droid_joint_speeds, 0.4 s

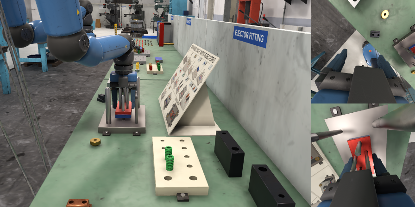R joints -34 8 82 0 -90 159, 416 13 64, 0 0 -100, -82 57 0, 55. L joints 20 2 111 0 -113 -20, 417 336 182, 0 0 -100, 0 -100 0, 94. Torso joints 832. Base. Camera -106 -860 398, 58 76 -31, 80 -60 2

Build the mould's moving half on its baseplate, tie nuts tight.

[0.00, 0.00, 0.00, 0.00, 0.00, 0.00, 0.29, 0.00, 0.00, 0.00, 0.00, 0.00, 0.00, 0.00, 0.000, 0.000, 0.000, 0.000]
